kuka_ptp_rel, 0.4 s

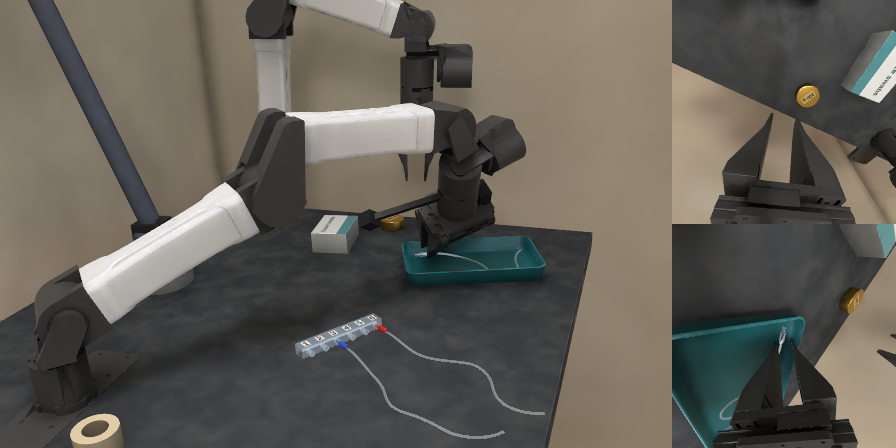R joints 43 69 25 66 58 11, 393 145 21, -15 58 -80, -56 62 55, 17. L joints -8 3 107 71 89 95, 345 292 95, -3 -2 -100, -98 -21 4, 28. Camera 593 -820 447, -32 88 -36, 95 31 -7

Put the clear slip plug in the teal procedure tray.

R: PTP_REL {A1 -0.05, A2 0.00, A3 -0.36, A4 0.54, A5 0.00, A6 -0.21}
R: GRIP(17.5)
L: GRIP(28.1)
